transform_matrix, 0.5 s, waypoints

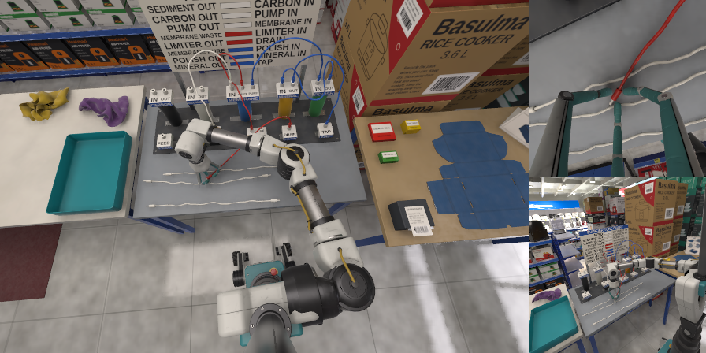R 561 186 779, 0 0 -100, -82 -57 0, 26, tips 0 -20 199, 17 10 200, -17 9 199. Base. Camera 157 -11 1739, 35 -6 -93, -16 -99 0
matrix: 0.571 -0.821 0.002 0.561 -0.821 -0.571 0.001 0.186 0.000 -0.002 -1.000 0.779; gripper: 0.026; thumb: 0.000 -0.020 0.199; index: 0.017 0.010 0.200; middle: -0.017 0.009 0.199
base: 0.000 0.000 0.000

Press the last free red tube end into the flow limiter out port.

matrix: 0.571 -0.821 0.002 0.560 -0.821 -0.571 0.001 0.185 0.000 -0.002 -1.000 0.771; gripper: 0.031; thumb: 0.000 -0.022 0.199; index: 0.019 0.011 0.200; middle: -0.020 0.011 0.199
base: 0.001 0.000 0.000
